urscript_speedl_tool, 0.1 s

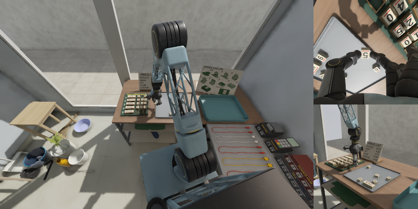R -8 830 691, -2 100 3, -67 -3 74, 23, tips 0 -25 176, 30 115 164, 0 21 178, -30 115 164. Camera 908, 0 78 62, 100 0 0

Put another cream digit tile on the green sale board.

speedl(in_tool([0.242, 0.122, 0.005, 0.00, 0.04, -1.44]), a=5)
rq_move(241)
set_thumb([0.000, 0.000, 0.000])
set_index([0.000, 0.000, 0.000])
set_middle([0.000, 0.000, 0.000])
set_ring([0.000, 0.000, 0.000])
